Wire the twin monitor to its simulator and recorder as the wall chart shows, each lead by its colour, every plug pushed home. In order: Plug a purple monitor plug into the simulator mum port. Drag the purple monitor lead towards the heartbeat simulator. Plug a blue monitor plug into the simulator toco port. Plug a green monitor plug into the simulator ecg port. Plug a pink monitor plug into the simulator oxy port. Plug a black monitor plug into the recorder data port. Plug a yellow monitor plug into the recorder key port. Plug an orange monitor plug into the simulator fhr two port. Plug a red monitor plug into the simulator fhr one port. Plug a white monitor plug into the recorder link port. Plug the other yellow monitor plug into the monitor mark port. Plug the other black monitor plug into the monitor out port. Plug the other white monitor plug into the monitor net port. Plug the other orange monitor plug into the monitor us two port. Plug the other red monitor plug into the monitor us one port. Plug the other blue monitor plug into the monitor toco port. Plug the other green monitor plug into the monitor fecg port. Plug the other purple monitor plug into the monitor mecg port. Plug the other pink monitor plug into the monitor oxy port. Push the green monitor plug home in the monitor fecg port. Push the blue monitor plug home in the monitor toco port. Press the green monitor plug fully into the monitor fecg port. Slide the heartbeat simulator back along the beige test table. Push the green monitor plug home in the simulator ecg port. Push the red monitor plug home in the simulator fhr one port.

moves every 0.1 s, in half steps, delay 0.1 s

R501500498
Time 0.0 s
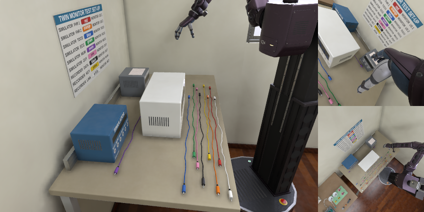C530 R535575582500600500403500478081t513490603i518589604m503590605r489590602l476588586e604484591

Rm500499500
Ri498500500m500484499r500491501l500498501
Ri496500500m500463488r500464495l502480506
Ri496500500m501453468r502447473l505455497
Ri497500500m502465463r502458456l506449473
Rm501485474l503469461
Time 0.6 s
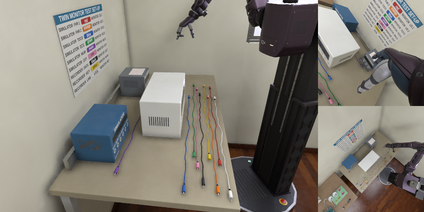C530 R535575582500600500403500478062t513490603i514589604m504540577r491536577l481542582e604484591

Rl502491469
Rm500499495l500500489
Rm500500496r500500496l501500496
Rr500500498
R499502494500496500500r500500498
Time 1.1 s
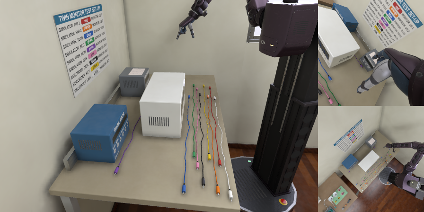C530 R535575582500600500403500478061t513489603i513589604m505537563r491534557l482533551e604484591

R495508489500492503500r500500498l500500499
R492516484501488506500
R489522480500484507500
R489528477499478509500
R485532472499474512500
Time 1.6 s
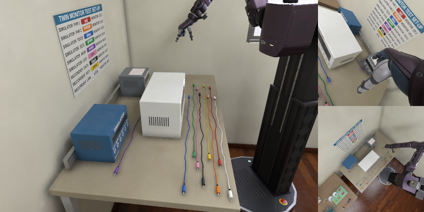C530 R532580578495600499406496466061t513489603i513589604m505537563r491533555l482533550e601490598

R482534470501472516500
R482536467502472518500
R480536466502472521500e493582561
R480536466503472524500
R479538468505472528500
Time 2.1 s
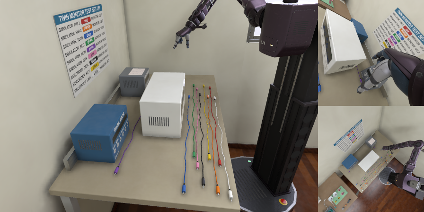C530 R527589570480598498419482444061t513489603i513589604m505537563r491533555l482533550e598507611

R480538473508476530500e506620561
R481534479508480530500e515630555
R486534485511482530500e523632543
R487536494514486529500e528634532
R492538501518490527500e536638518
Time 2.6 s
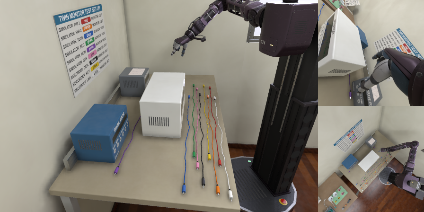C530 R521598566456590500437469429061t513489603i513589604m505537563r491533555l482533550e601539623

R496538512519494526500e546638508
R501542516521496522500e551636497
R509548526523498516500e559630486
R515550530522498513500e563624474
R523552533525498510500e570616464
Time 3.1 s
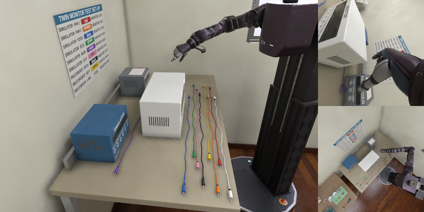C530 R522609572441580513445471422061t513489603i513589604m505537563r491533555l482533550e615573621

R532556535524498507500e571604455
R538558532524498505500e571594448
R542558530522496501500e569582444
R548558526520496499500e566572439
R548556522518496498500e561560438
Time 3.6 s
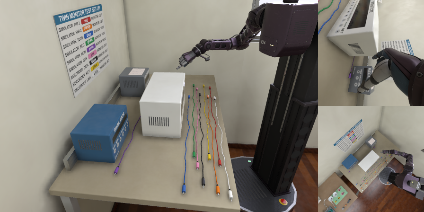C530 R531624582438574525448485416061t513489603i513589604m505537563r491533555l482533550e633597608

R549552520518494498500e557550440
R547546516517494497500e551540443
R544542511514494498500e543532447
R540536506511496498500e536526452
R534530504508496499500e531520460
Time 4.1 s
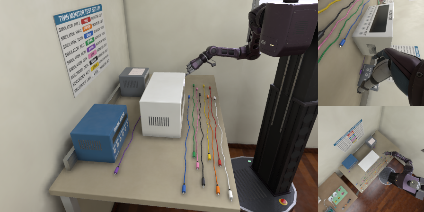C530 R544635586437571531452497412061t513489603i513589604m505537563r491533555l482533550e646607594

R526522501507496497500e522514469
R517514500e515508479
R510508500e508504489
hold
hold
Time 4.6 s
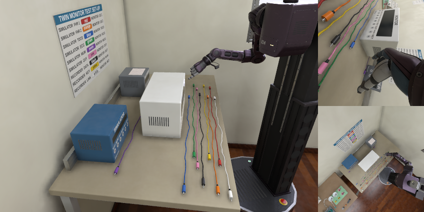C530 R548639587437571532454500411061t513489603i513589604m505537563r491533555l482533550e650609589

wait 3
R498498496
hold
R498500496
hold
hold
R510500510502504501500t500506501i500494501
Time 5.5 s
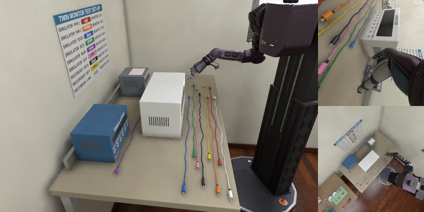C530 R548639587437571532454500411061t513489603i513589604m505537563r491533555l482533550e650609589

R521502525502508501500t500510499i500489497
R535504540500512500500t500512495i500486491
R545506551500514500500t500512489i500487487
R557506565502518501500t500511488i500490490
R563506574502522501500t500511491i500492495e552476493
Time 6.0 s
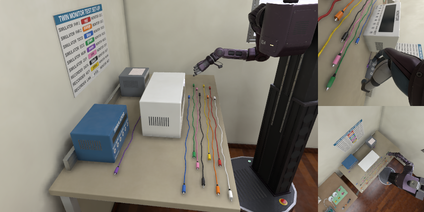C530 R557640599441570540444500417033t513507595i513568593m505537563r491533555l482533550e659604589

R564506575502522501500t500502499i500499499e549476490
R562508571502522501500t501511497i502489497m501500498r500501498l500500498e542476493
R554506563502518501500t500503499i500498500m501500500r500501500l501500500e535478495
R543506553501516498500t500510497i501492498m500500498r500500499l500500499
R531504539501512498500t500498500i499503501m500500501r500500501l500500501
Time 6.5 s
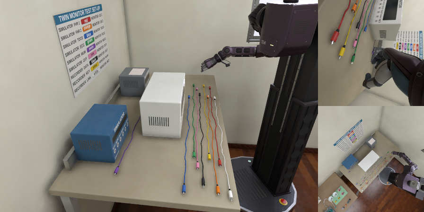C530 R573642617448570549431500428018t513518590i514560590m505537562r491534555l482533549e670599588

R523504526500508500500t500498500
R511500513502504501500r500500501
R503500502
hold
hold
hold
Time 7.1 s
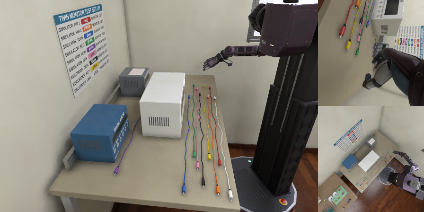C530 R576642621450569552428500430021t513516590i514563591m505537562r492534555l482533550e672597587

hold
B499498505
B497494514
B495490524
B492485534
B490481544
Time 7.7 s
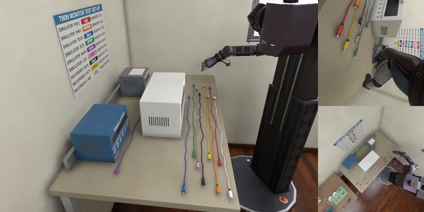C530 R570642620447569549433500426021t513516590i514563591m505537562r492534555l482533550e668597593

B489477553
B488474560
B487471567
B485469573
B485467577
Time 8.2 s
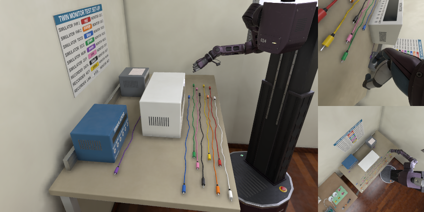C530 R551642614437569535451500413021t513516590i514563591m505537562r492534555l482533550e652597609

B484465580
B484464582
B484464582
B484464582
B484465581
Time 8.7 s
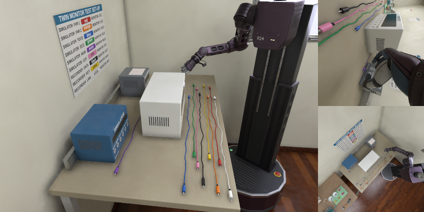C530 R529642599429569515479500402021t513516590i514563591m505537562r492534555l482533550e627598625

B485467577
B485469573
B486471566
B488474560
B489477553
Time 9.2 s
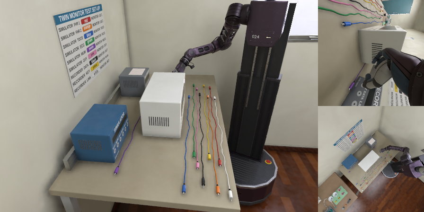C530 R514642582428569496505500400021t513516590i514563591m505537562r492534555l482533550e602598632

B491482544
B493486534
B495490524
B496494514
hold
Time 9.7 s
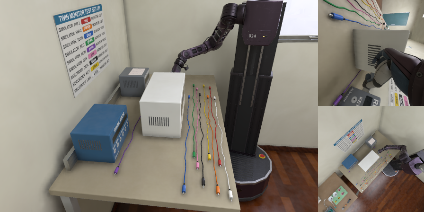C530 R509642573429569488516500401021t513516590i514563591m505537562r492534555l482533550e591597633

hold
hold
hold
hold
hold
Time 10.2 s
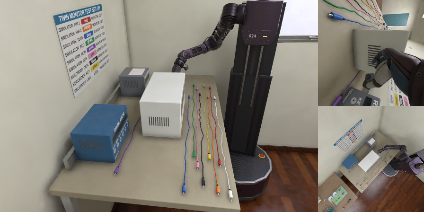C530 R509642573429569488516500401021t513516590i514563591m505537562r492534555l482533550e591597633

hold
R488504504500512500500
R472508512502528501500
R457512519500542503500
R447514523502550504500
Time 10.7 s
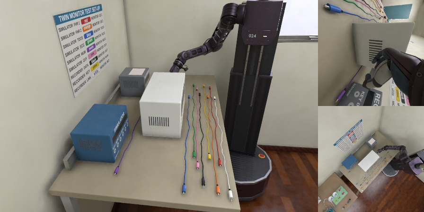C530 R504644576427569501499500400021t513516590i514563591m505537563r492534555l482533550e592602628

R443518526502554504500
R440518529502556504500e503570392
R440518529500558503500
R439518528502558501500
R440518526503556502500
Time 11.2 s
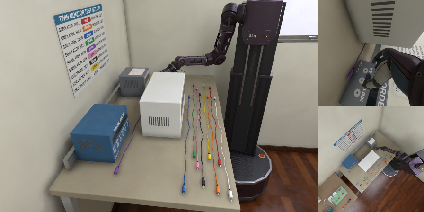C530 R488648585435567535452500412021t513516590i514563591m505537563r492534555l482533550e591618602

R445516525503552502500
R457512519503542502500
R468508514503532502500
R484502508502518501500
hold
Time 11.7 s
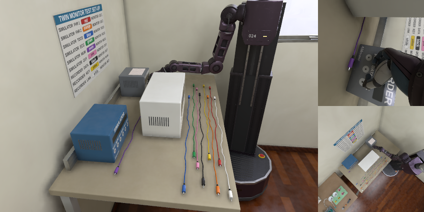C530 R478652590449566555427500432021t513516590i514563591m505537563r492534555l482533550e583621582

hold
hold
R500514497502494501500t500496500i499506500
R498532499500486503500t498494500
R498546499499480502500t499495500
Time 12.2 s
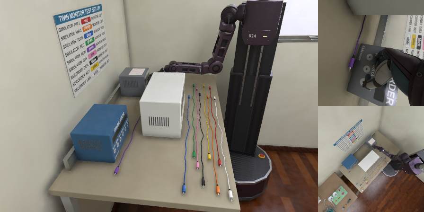C530 R478655590446565554429500429027t513513590i513567591m505537563r492534555l482533550e583621585

R500552503500478500500t500497500
R500548503500482500500t501499500
R502542501500490500500
R501532498
R502526497
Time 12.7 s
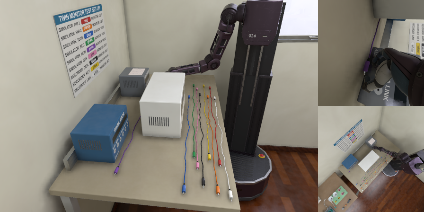C530 R477666591440565547438500421030t513510591i513569591m505537563r492534555l482533550e581619594

R502514497
hold
hold
Rt501505500i501495500
hold
Rt501505500i501495500
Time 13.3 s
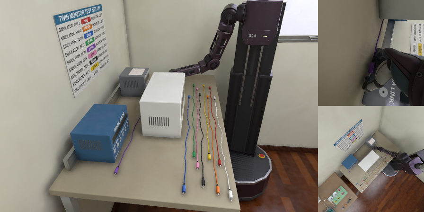C530 R477668590440565547438500421025t513513591i514565591m505537563r492534555l482533550e580619594

Rt501503500i500495500
Rt501502500i500495500
Rt501502500i501495500
Ri501495500
Rt501503500i501495500
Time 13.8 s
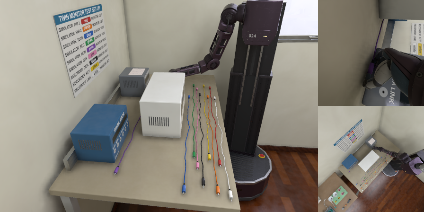C530 R477668590440565547438500421018t513517591i514558591m505537563r492534555l482533550e580619594

Rt501504500i500495500
Rt500501500i500499500
Rt500504499i500497499m500500498r500500499l500500499
Rt501506498i501495498m500500497r500500497l501500498
R503490500t501504499i501497499
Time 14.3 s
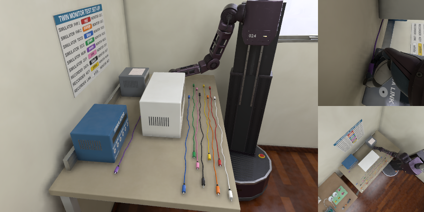C530 R477668590440565547438500421011t514521590i515553591m506537561r492534554l482533549e580619594

R506474502498502499500i500497500m500500497l501500498e510504493
R522468511498514499500t500502500i500498500m500500497r500500498l500500498e528514468
R544476524500532500500r500500498l500500498e547522430
R560494533502542501500t500503499i500497499m500500498r500500498e552520409
R560506533502542501500t500503499m500500498r500501498l500501498e541512414
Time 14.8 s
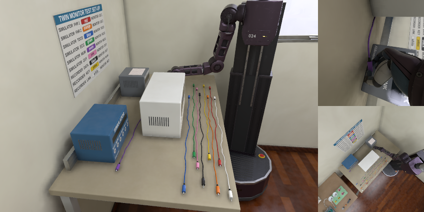C530 R485663596450566556425500434006t514525590i515550591m506537557r492534551l482533546e589622583

R543516523502530501500t500503499i500497499m500500498e524504446
R521526512500516500500t500503499i501496498m500500498r500501498e506502477
R508524503t500502499i500497499m500501498r500501498l500501498e497500493
R501514498t500502500i500497500l500501499e497500498
R502504497503500500500e498500499
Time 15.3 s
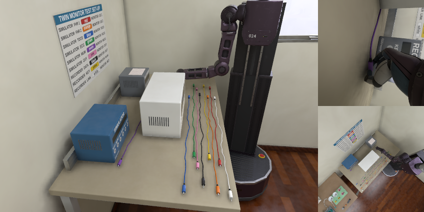C530 R491668599458566562417499445005t514526589i515549590m506538554r492535548l482534544e592623576

R501500498m500500501r500500501
Rt501503499i501496499
Rt501502499i501497499
Rt500501500i500499500r500500499
Rt499500500i499500500m500500499r500500499
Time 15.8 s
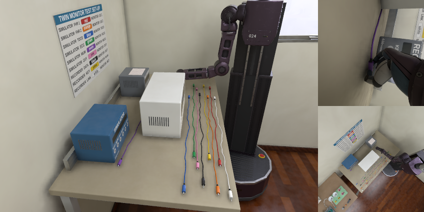C530 R491668599458566563417500445005t514526590i516549591m506538555r492535549l482535544e592623576

Rt499498500i499503500
Rt500495501i500504500
Rt500495500i499504500
hold
Ri499502500
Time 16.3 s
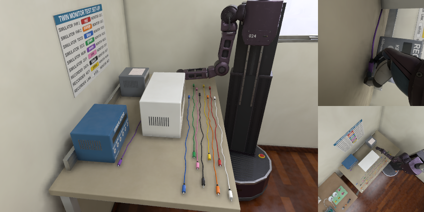C530 R491668599458566563417500445012t514521590i515553591m506537554r492535548l482535544e592623576

Ri499502500
R501488498i500502500
R501470498499502502500e506500509
R502450497499508502500t501502500i500502500m500499503r500500502l500499502e507500505
R503436492500516500500i500501501m500500505r500499504l500499503e503500490
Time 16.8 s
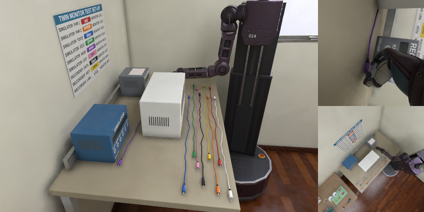C530 R491663599460566563415499447013t514521590i515555591m506537554r492535549l482534544e593623577

R504436491500520500500m500500505r500499503e498500482
R503446492500518500500m500500505l500500503e494500484
R503464495500514500500r500500502e494500491
R501482498m500500503
Rl500500501
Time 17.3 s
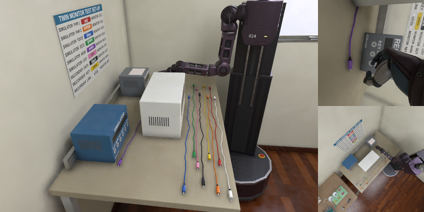C530 R492652598468566568409499458011t515523590i515556592m506537561r492534553l481534548e593623574

Rr500500503l501499502
hold
R503498507t499497501i499503500
R502498521e501498537
R502496538e501498557
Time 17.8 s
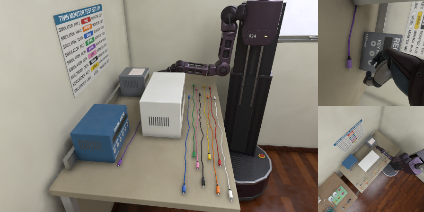C530 R492651600468566568409500458015t514521591i514558592m506537562r492534556l482533550e593623577

R503496554t500499500i500501500
R504496567
R504494577502498501500
R504494577
R506494568
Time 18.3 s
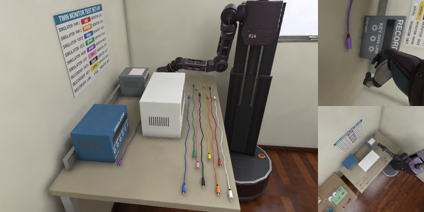C530 R492650617468565568409499457016t514520591i514559592m506537562r492534556l482533550e593621594

R505496552
R502496538
R503498524
hold
hold
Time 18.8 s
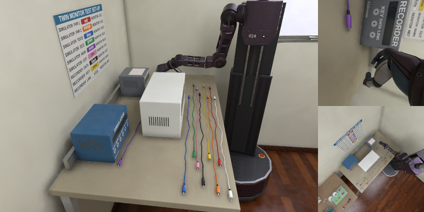C530 R493650627468566568410499457016t514520591i514559592m506537562r492534556l482533550e594618602

hold
B503502500
B513508499
R501498496 B526516499
B537524498
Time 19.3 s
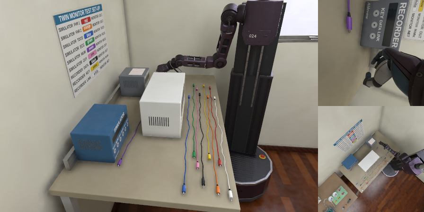C530 R494650622468566568409499458016t514520591i514559592m506537562r492534556l482533550e595618595

B545529498
B548531498
B547530498
B541526498
B530519498
